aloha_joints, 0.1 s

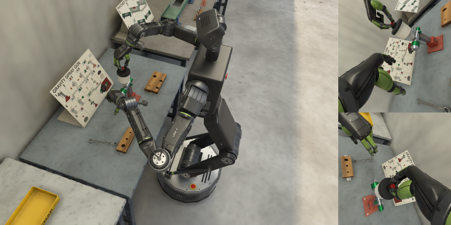R joints 85 21 -67 99 70 -80 29, 492 26 1103, -1 -1 -100, 71 71 -1, 6, tips 15 37 124, 25 57 126, 6 58 125, -10 43 57, -21 41 52. L joints 19 70 -16 130 65 -48 -11, 453 242 1031, 46 0 -89, -56 78 -29, 88, tips 16 5 125, 24 -98 126, 6 -98 125, -10 -41 66, -21 -39 60. Torso joints 454. Base. Camera -47 1006 2042, 16 -62 -77, -95 -31 6
[0.332, 1.215, -0.286, 2.262, 1.133, -0.844, -0.194, 0.92, 0.016, 0.005, 0.125, 0.024, -0.098, 0.126, 0.006, -0.098, 0.125, -0.010, -0.041, 0.066, -0.021, -0.039, 0.060, 1.478, 0.373, -1.166, 1.720, 1.223, -1.392, 0.506, 0.06, 0.015, 0.037, 0.124, 0.025, 0.057, 0.126, 0.006, 0.058, 0.125, -0.010, 0.043, 0.057, -0.021, 0.041, 0.052, 0.454, 0.000, 0.000, 0.000]

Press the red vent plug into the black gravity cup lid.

[0.333, 1.214, -0.287, 2.260, 1.134, -0.845, -0.196, 0.92, 0.016, 0.004, 0.125, 0.024, -0.098, 0.126, 0.006, -0.098, 0.125, -0.010, -0.041, 0.066, -0.021, -0.039, 0.059, 1.471, 0.372, -1.170, 1.719, 1.216, -1.386, 0.505, 0.00, 0.019, 0.064, 0.112, 0.021, 0.043, 0.120, 0.005, 0.044, 0.119, -0.010, 0.043, 0.056, -0.022, 0.041, 0.051, 0.454, 0.000, 0.000, 0.000]
